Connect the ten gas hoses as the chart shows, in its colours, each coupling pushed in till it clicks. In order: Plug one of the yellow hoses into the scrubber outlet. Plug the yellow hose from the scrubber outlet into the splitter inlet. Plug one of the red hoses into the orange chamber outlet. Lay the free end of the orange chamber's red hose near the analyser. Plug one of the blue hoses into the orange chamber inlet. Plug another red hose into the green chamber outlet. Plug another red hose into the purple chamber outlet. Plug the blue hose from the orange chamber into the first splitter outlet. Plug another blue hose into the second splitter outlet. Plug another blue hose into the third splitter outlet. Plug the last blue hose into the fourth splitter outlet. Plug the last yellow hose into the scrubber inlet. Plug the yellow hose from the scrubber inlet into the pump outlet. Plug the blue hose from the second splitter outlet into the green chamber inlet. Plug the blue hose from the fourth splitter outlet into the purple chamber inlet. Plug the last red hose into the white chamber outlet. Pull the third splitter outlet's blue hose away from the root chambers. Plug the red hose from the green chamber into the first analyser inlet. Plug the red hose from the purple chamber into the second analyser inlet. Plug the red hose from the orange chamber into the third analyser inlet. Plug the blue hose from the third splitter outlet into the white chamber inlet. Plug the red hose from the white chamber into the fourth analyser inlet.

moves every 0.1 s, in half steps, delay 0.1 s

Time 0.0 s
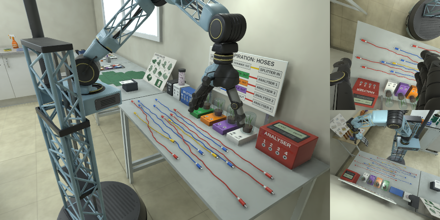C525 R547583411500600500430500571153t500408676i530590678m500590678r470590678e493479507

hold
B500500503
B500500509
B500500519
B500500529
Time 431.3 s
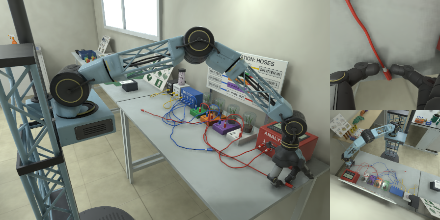C525 R626666410508600494593495536020t500477658i530625657m500520660r470621660e532533454

R502500501t500504500m500495500
Rt500503500m500495500
Rt500503500m500495500
Rt500504500m500495500
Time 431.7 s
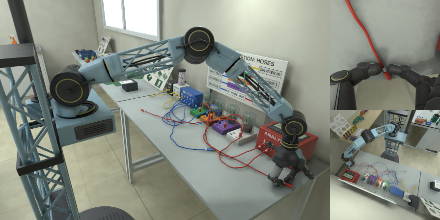C525 R626666410508600494593495536009t500482658i530625657m500514660r470621660e532533454

Rt500504500m500495500
Rt500504500m500495500
Rt500505500m500499500
Rt500502498i500499501m500495497r500503497
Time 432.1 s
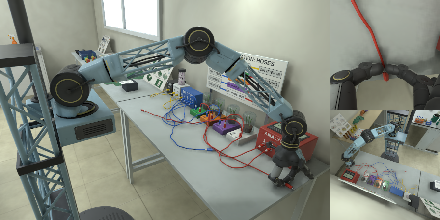C525 R626666410508600494593495536002t500485659i530625657m500510661r470621660e532533454

Rt500503497i500496504m500493496r500501499
R500498500i500494505r500500499
R500494500t500503498r500500499
R500488500r500501499
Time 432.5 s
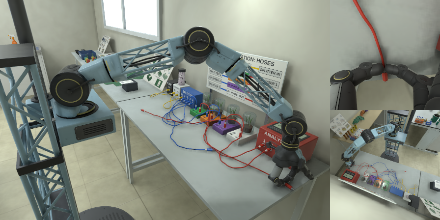C525 R626665410508600494593495536001t500485658i530620661m500509660r470618663e532533454

R500484500i500497502
R498476499
R498466499i500498502
R500468500
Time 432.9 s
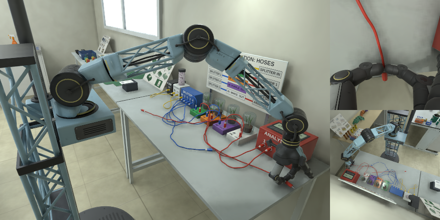C525 R626661411508599494593495537001t500485658i530617663m500509660r470616665e531529454

hold
R499498497500500500500
hold
hold
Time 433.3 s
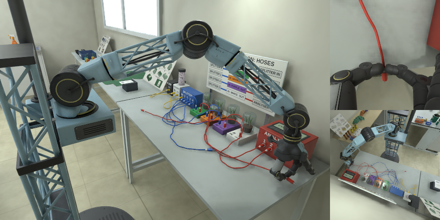C525 R626658410508599494593495537001t500485658i530616664m500509660r470616665e531528454

hold
R481492494500492500500
R460482488500484500500
R447470492502474501500
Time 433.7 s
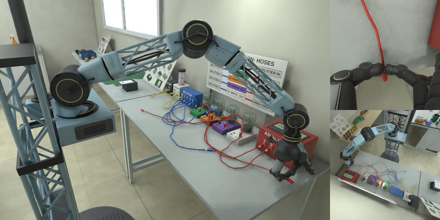C525 R623657409508599494591495540001t500485658i530616664m500509660r470616664e529523454

R447466504505462504500
R462470519509450506500e482450471
R479476524512442507500
R492484531512438507500
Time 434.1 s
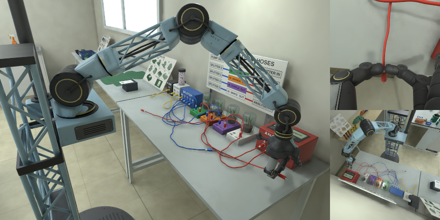C525 R614651411507600501576494565000t500485658i530616665m500509660r470616664e525512448

R497488533513438505500
R498490536514438503500
R497496533514438503500
R497502533514438502500e507512466
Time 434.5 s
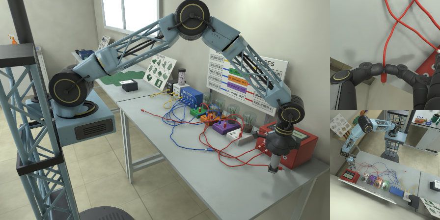C525 R613649419501599511539489592000t500485658i530616665m500509660r470616664e525510439

R497506535516438502500
R497512535517438500500
R498516532518440499500
R498518532519440497500
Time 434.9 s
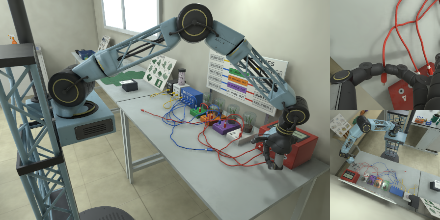C525 R612650426493598521494479597000t500485658i530616665m500509660r470616664e527515432

R498518532517440494500
R502518531517446494500
R508518529517454494500
R519518527510472496500
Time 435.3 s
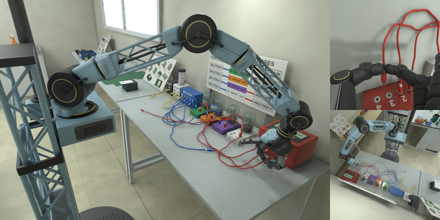C525 R612654433486595529454468583000t500485658i530616665m500509660r470616664e529522425

R529516525e518542514
R521508517e514528514
R508504507
hold
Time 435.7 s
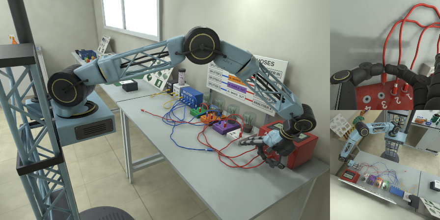C525 R617657437484594530447466578000t500485658i530616665m500509660r470616664e531528427

hold
hold
R504498501
R507498503
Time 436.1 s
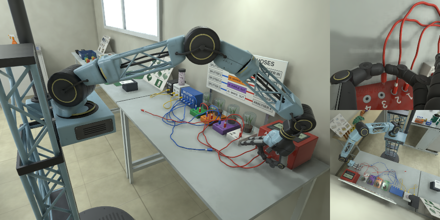C525 R617657437485594530447466578000t500485658i530616665m500509660r470616664e531528427

R509498504
R509498504
R511496505
R510498506
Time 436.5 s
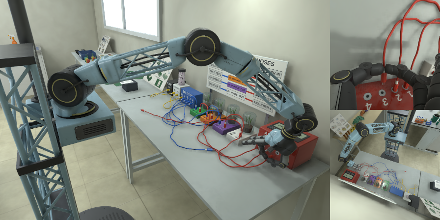C525 R619656438485594530447466578000t500485658i530616665m500509660r470616664e532530427

R510500506
R511498505
R509496504
R509496504
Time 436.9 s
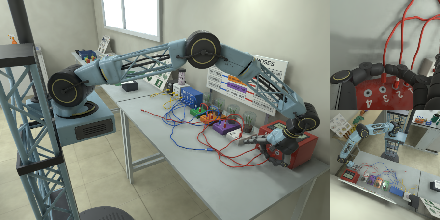C525 R621656439485594530447466578000t500485658i530616665m500509660r470616664e533532428

R510498506
R510500506
R508502507
R508504507i500501499
